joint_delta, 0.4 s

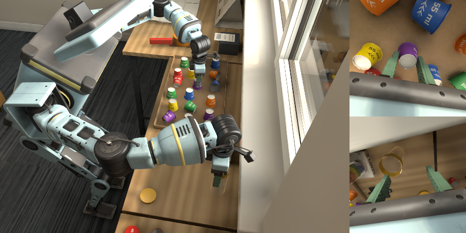R joints 131 32 -90 56 94 -98 24, 658 -301 173, -1 1 -100, 0 -100 -1, 78. L joints 134 51 -113 100 95 -76 59, 529 293 45, 0 1 -100, 20 -98 -1, 39. Torso joints 338. Base. Camera 614 -846 1002, -12 67 -73, 98 17 0

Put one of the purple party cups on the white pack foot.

R503500501500500498500500 L555495512507542454504499 T498 B500500500
